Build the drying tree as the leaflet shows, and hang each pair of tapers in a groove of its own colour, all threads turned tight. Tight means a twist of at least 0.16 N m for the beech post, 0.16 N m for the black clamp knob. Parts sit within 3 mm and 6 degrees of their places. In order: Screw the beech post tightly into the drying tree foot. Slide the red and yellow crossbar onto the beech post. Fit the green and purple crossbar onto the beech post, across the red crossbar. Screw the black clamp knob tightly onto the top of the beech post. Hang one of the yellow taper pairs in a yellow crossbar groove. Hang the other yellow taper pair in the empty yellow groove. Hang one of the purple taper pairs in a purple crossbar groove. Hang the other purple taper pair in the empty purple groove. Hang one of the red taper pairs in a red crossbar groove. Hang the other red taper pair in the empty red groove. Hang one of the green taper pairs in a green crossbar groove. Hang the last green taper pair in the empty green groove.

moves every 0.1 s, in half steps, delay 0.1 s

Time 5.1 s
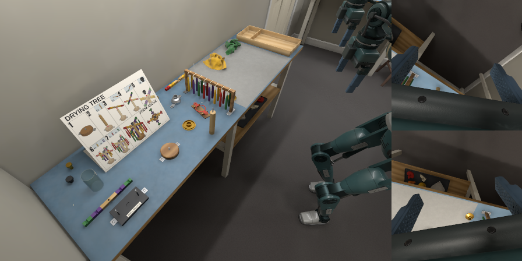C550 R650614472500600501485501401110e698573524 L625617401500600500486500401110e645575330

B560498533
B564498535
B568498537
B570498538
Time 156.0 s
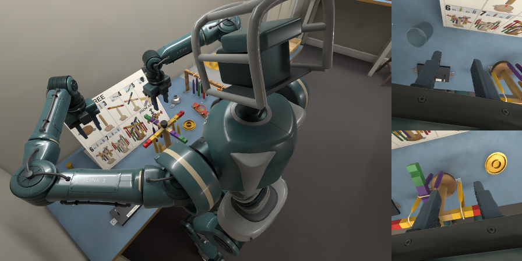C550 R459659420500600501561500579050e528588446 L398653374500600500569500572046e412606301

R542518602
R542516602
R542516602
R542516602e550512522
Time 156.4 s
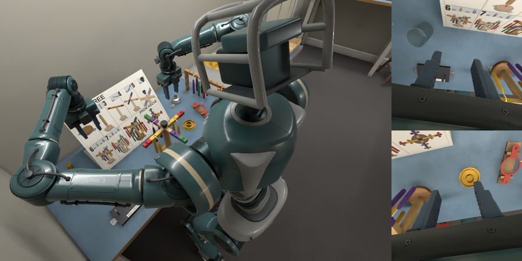C550 R468662442500600500561500580050e541593455 L398653374500600501569499572046e412606300

R544518602
R542516602
R542516602
R542516602500502498500
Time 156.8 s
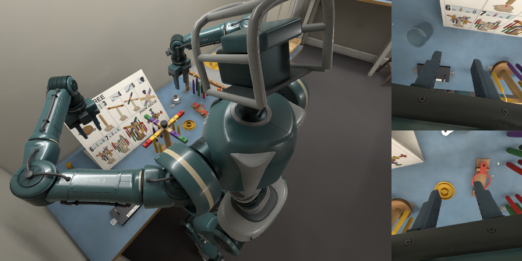C550 R477666464500600500561500580050e552596459 L398653374500600501569499572046e412607301

R543516600
R543516600500500500500
R541516598
R535512582
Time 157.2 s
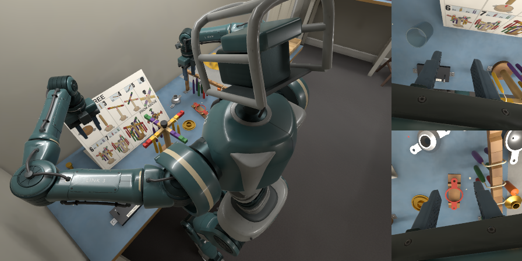C550 R486669486500600500561500579050e557602462 L398653374500600501569499572046e412606301

R525508559
R511504531
hold
R498500500500500498500
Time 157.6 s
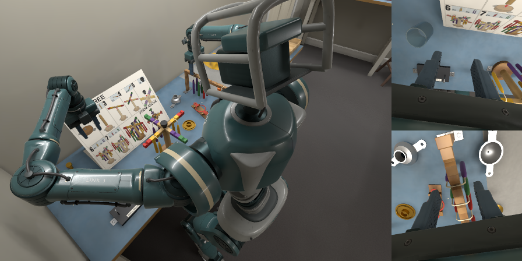C550 R492671499500600499561501579050e557605462 L398653374500600500569500572046e412606301

hold
hold
R498520498
R497538497500500502500
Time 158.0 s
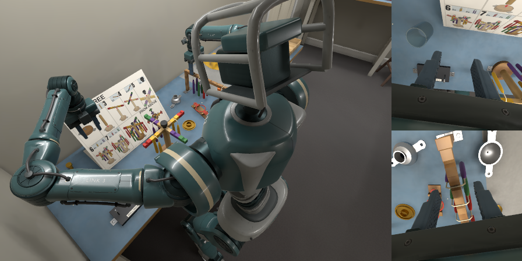C550 R492671499501600499561500579050e556605462 L398653374500600500569500572046e412606301

R498546498
R500542500
R500526500
hold
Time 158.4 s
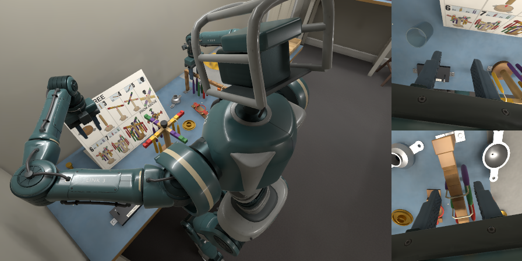C550 R491680499500600499561501579050e556609463 L398653374500600500569500572046e412606301

hold
R500500500500500500497
hold
hold
R500500500500500500497
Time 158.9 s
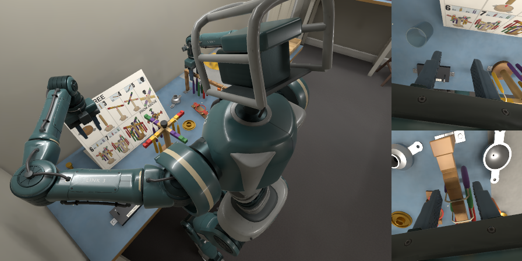C550 R491681499500600499561501579047e556610463 L398653374500600500569500572046e412606301

hold
R500500500500500500497
hold
R500500500500500500497
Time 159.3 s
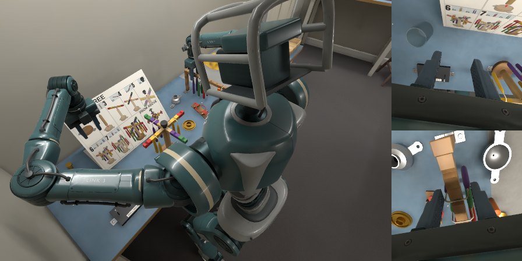C550 R491681499500600499561501579041e555610463 L398653374500600500569500572046e412606301

hold
R500500500500500500497
hold
R500500500500500500497
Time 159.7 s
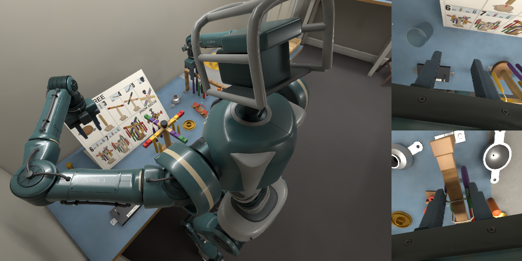C550 R491681499500600499561501579035e555610463 L398653374500600500569500572046e412606301

hold
R500500500500500500497
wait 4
R500476500e500482498
R500450500
R498430500
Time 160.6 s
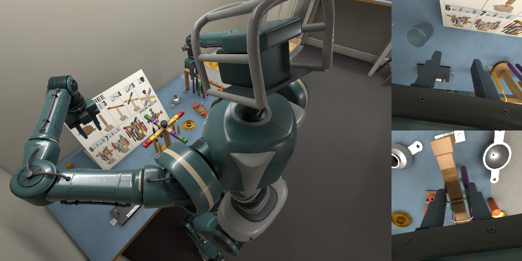C550 R491679499500600499561501579033e556608462 L398653374500600500569500572046e412606301

R500426500
R500422502
R500422502
R500420500
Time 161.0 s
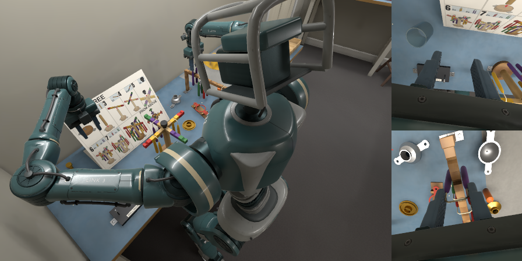C550 R491664499500600499561501579033e557602462 L398653374500600500569500572046e412606301

R498424498
R497430485
R494440466
R490460434
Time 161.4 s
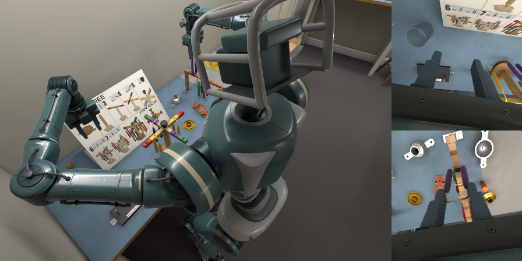C550 R491647498500600499561501579033e556595460 L398653374500600500569500572046e412606301

R487478405e526470494
R484488392e520472492
R483488387e512474491
R482488389
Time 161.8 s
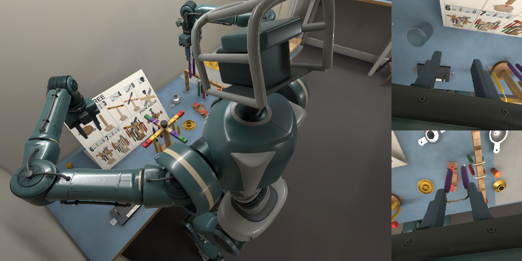C550 R489641480500600500561500579033e561589458 L398653374500600500569500572046e412606301

R482486389
R483486387
R484488390
R485488388
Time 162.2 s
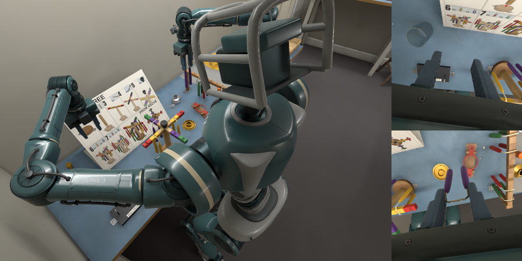C550 R485638456501600500561499579033e561584456 L398653374500600500569500572046e412606301

R484486390e472470479
R483486387e465466474
R482486389
R484486390
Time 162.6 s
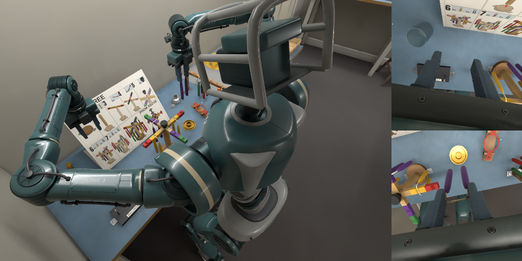C550 R482635432501600500561499579033e554578452 L398653374500600500569500572046e412606301

R484486392
R484488390
R482488389
R484492392e449472447
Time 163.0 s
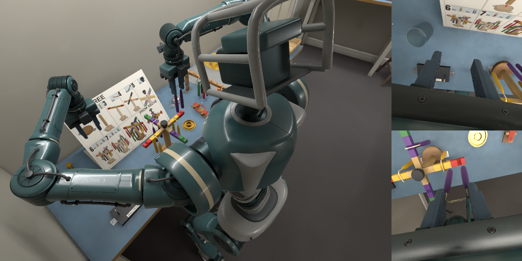C550 R478633408501600500561499579033e544572444 L398653374500600500569500572046e412606301

R485500396e450476448
R488518419e458488460
R492530447
R497522477
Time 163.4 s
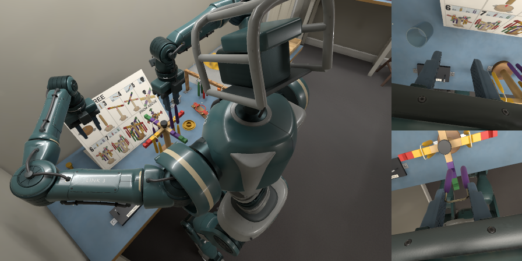C550 R475633386501600501561499579033e533567433 L398652374500600500569500572046e412606301

R499508494
hold
hold
R500508502
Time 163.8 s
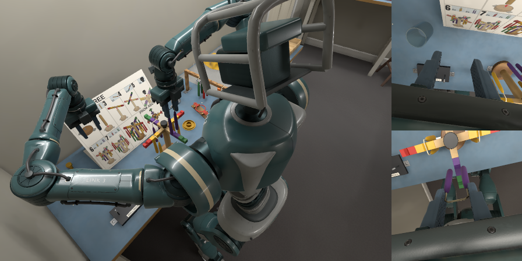C550 R475636383501600500561499579033e531567432 L398653374500600500569500572046e412606301

R501516504500498502500
R501518504
R502514502
R500514500
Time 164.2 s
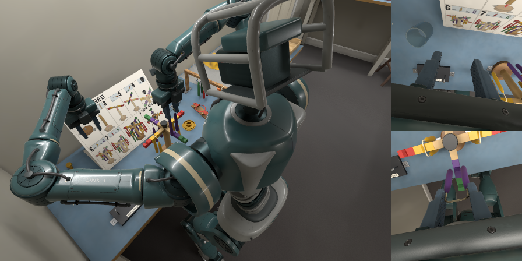C550 R475639384500600500560500580033e531568433 L398653374500600500569500572046e412607301

R500516500
R500526500
R500542500
R500562498
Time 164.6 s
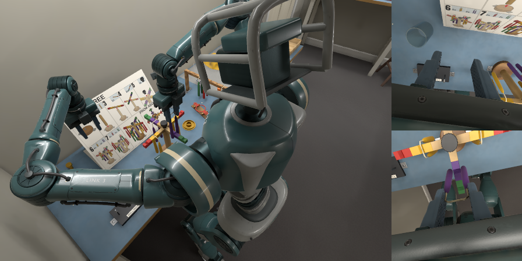C550 R475644384500600500560500580033e529570433 L398653374500600500569500572046e412606301

R502578498
R502586498
R502584500
R500570500
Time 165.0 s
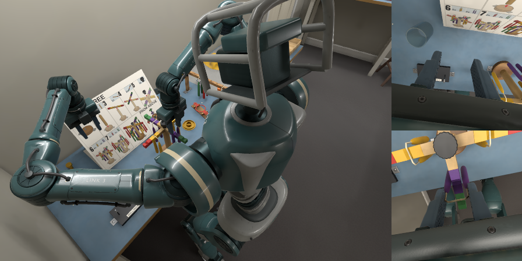C550 R475661383500600500560500580033e524575434 L398653374500600500569500572046e412606301

R500552500
R500538500
R502528500
R500514500
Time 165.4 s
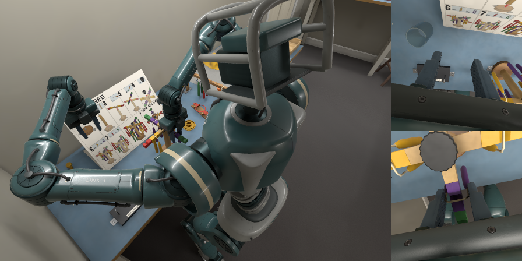C550 R475672384500600500561500580033e519580433 L398653374500600500569500572046e412606301

hold
R502504498
hold
R502502498500500498517
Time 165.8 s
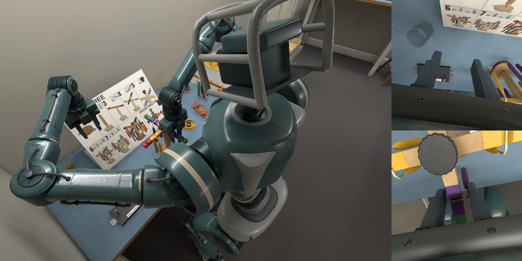C550 R475673384500600500561500580034e519581433 L398653374500600500569500572046e412606301

hold
hold
R500500500
hold
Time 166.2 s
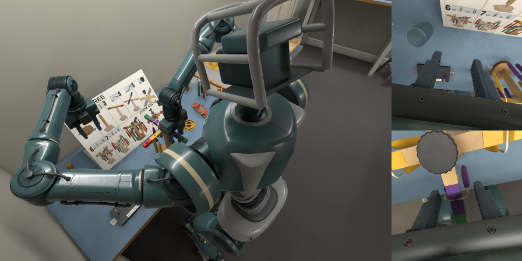C550 R475673383501600500561499580050e519581433 L398653374500600500569500572046e412607301

hold
hold
hold
hold
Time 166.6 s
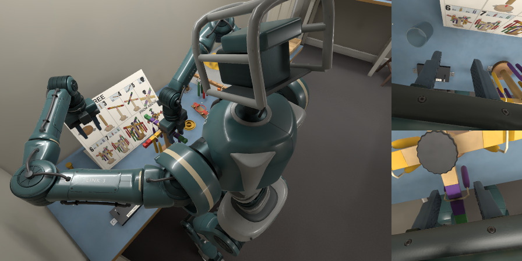C550 R475673383501600500561499580050e519581433 L398653374500600500569500572046e412606301

hold
hold
hold
hold
R500476500
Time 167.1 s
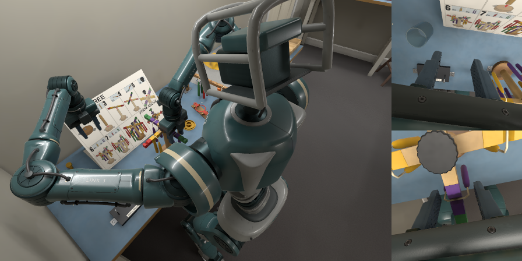C550 R475673383501600500561499580050e519581433 L398653374500600500569500572046e412606301

R502450502
R508430512
R517426526e551464518
R533454555
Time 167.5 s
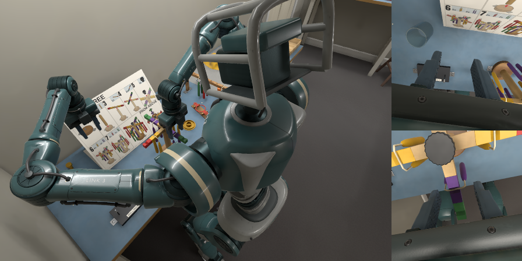C550 R476664384501600500561499580050e523577434 L398653374500600501569499572046e412606301

R548488579
R556510589
R557516591
R558516589
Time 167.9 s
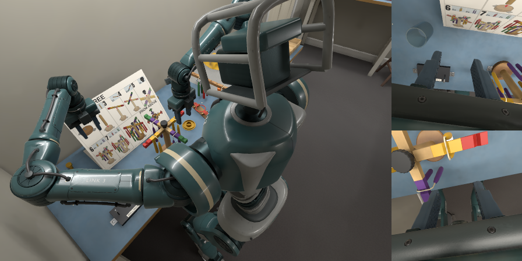C550 R485659400500600500560500580050e539575444 L398653374500600500569499572046e412607301

R558516589
R555516591500500500500e594522536
R555516591e594524528
R556516589
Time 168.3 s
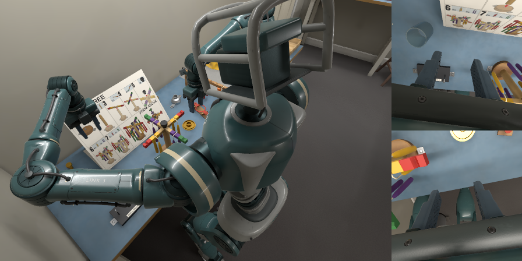C550 R497662419500600500561500580050e559580454 L398653374500600501569499572046e412606301

R556516589e594548521
R555516591e594562518
R557516591e592570511
R555516591
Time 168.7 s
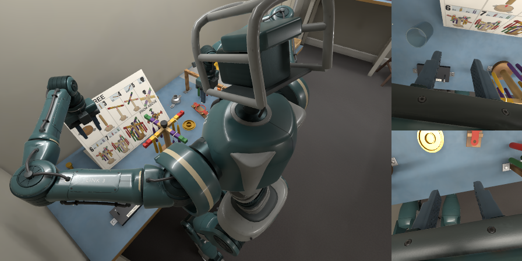C550 R509665439500600499560501580050e580591458 L398653374500600500569499572046e412607301

R555516591e573552494
R556516589500502498500e566550490
R554514586e554538488
R545512572
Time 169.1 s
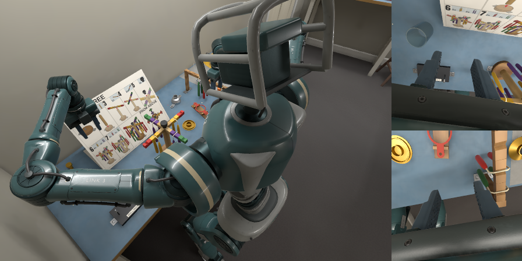C550 R522669458500600499561501579050e597603458 L398653374500600501569499572046e412606301

R532508550
R517506526
R504502509
R500500502
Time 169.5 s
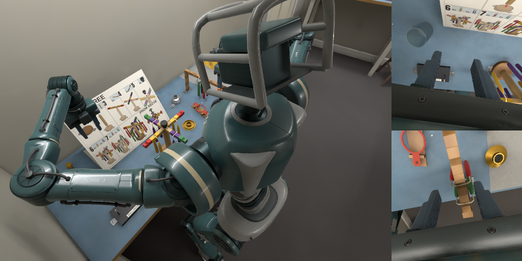C550 R529671470500600499561501579050e603607456 L398653374500600500569500572046e412606301

hold
R500502500
R502518502
R505538507
R503546507
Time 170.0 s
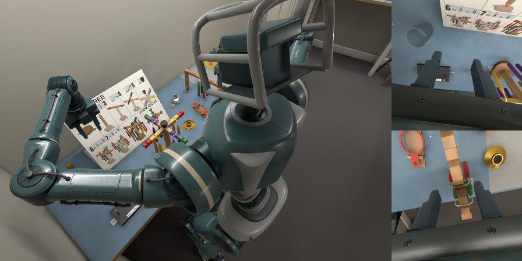C550 R529672470500600499561500579050e603607456 L398653374500600500569500572046e412606301

R502544502502500500500
R500526498e498512502
R500508498e500508500
Re500504500
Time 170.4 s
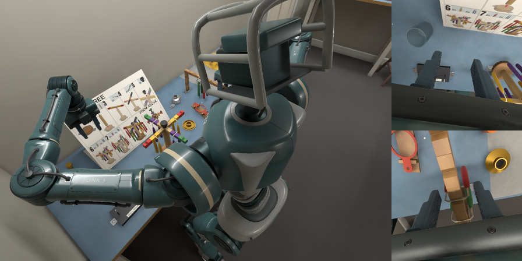C550 R530681471500600500561500579050e602610456 L398653374500600500569500572046e412607301

R500500500500500500497
hold
R500500500500500500497
R500500500500500500497
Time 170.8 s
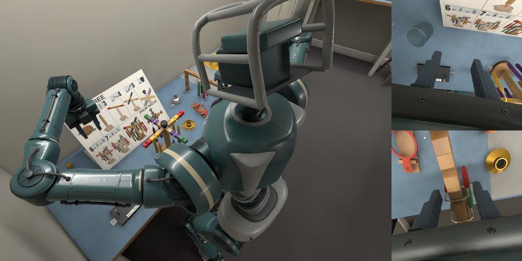C550 R530681471500600500561500579047e602610456 L398653374500600500569500572046e412606301

R500500500500500500497
R500500500500500500497
R500500500500500500497
R500500500500500500497
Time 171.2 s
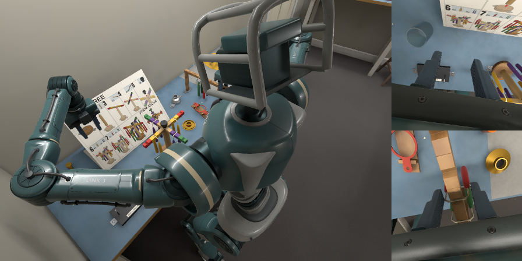C550 R530681471500600500561500579041e602610456 L398653374500600500569500572046e412607301

R500500500500500500497
R500500500500500500497
R500500500500500500497
R500500500500500500497
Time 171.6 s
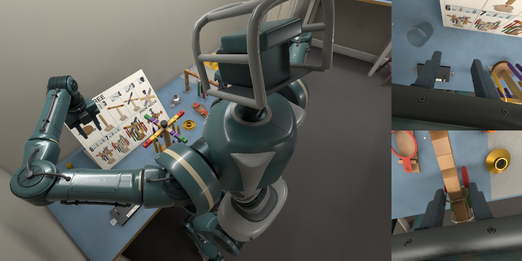C550 R530681471500600500561500579035e602610456 L398653374500600500569500572046e412607301

hold
R500500500500500500497
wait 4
R500476500
R500450500
R498432502
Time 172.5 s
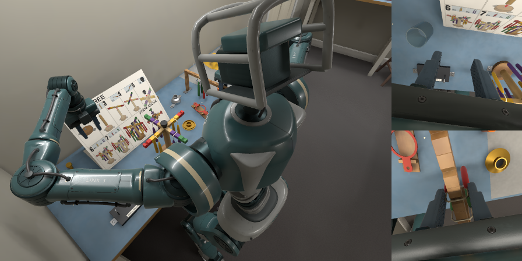C550 R530679471500600500561500579033e603610456 L398653374500600500569500572046e412607301

R498426502
R498422502
R500420500
R500422500
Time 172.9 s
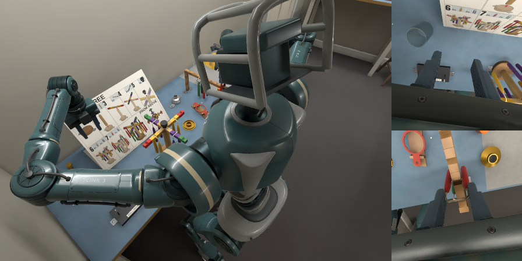C550 R529663471500600500561500579033e604607455 L398653374500600500569500572046e412607301

R498424500
R488430489500496500500e485470501
R477440474500488500500
R458460449500476498500
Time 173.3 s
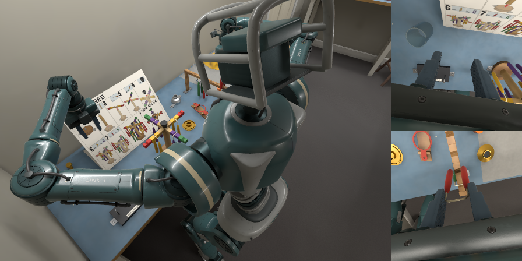C550 R528647470500600500560500580033e602603455 L398653374500600500569500572046e412607301

R440478429498466500500
R430486418498462500500
R429486414500462500500
R429486414500462500500e425458505
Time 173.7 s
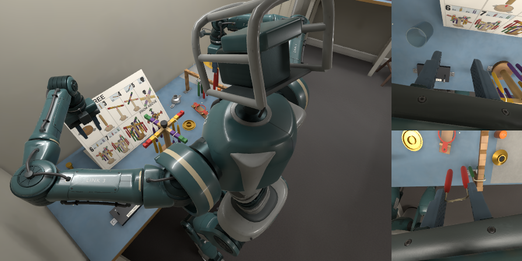C550 R517640456501600500541500591033e592596457 L398653374500600500569500572046e412607301

R429486416500462502500e420460500
R429486418500462502500e417464495
R429486416498462500500e412468492
R429486416498462500500e409470485
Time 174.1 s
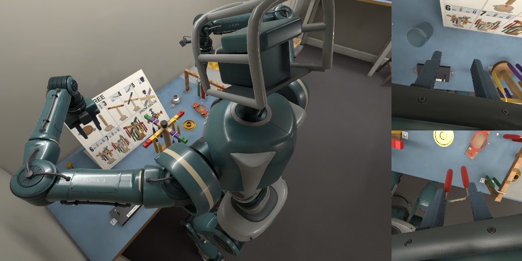C550 R502637438501600500513500599033e574587458 L398653374500600500569500572046e412607301

R431486416500462502500e408474479
R429486414500462502500e408478473
R429486416500462502500e405480466
R430486418500462500500
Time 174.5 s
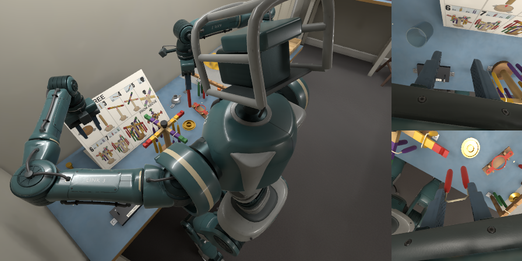C550 R486634419501600500484500599033e554581453 L398653374500600500569500572046e412607301

R430486418500462500500
R429490416500462502500
R429494416500462502500
R429500416500460500500
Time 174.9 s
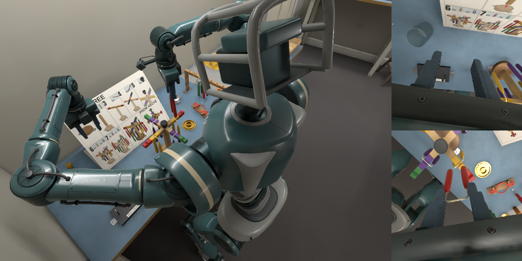C550 R471632401501600500456500590033e533579444 L398653374500600500569500572046e412606301

R430504418500462500500
R432512419500462502500e428512430
R436520422500464502500e435516428
R445522436500470502500e447518437
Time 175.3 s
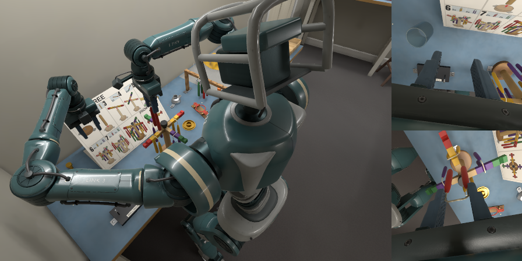C550 R456633383501600500432501573033e515581429 L398653374500600500569500572046e412606301

R457520453500478500500
R479512477500488500500
R494504492
hold
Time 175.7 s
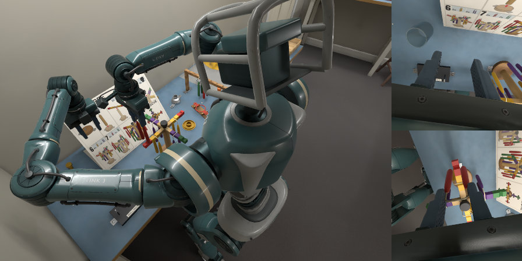C550 R447637372502600500420501561033e506585418 L398653374500600500569500572046e412607301

R500500502500500502500
hold
hold
R502506498
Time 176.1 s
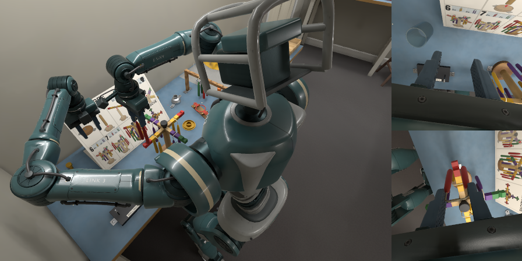C550 R447637372501600500420501560033e506585419 L398653374500600500569500572046e412607301

R504514499498498502500
R504516501
R502516500
R500522498
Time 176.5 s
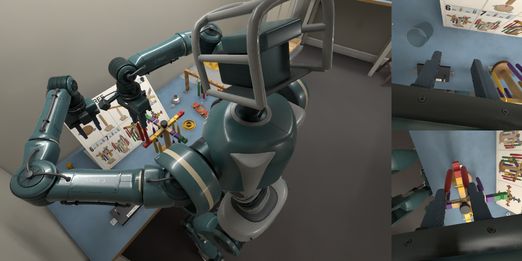C550 R447639372500600499420501560033e507586420 L398653374500600501569500572046e412607301

R500532498
R500554500
R500576500
R502588500
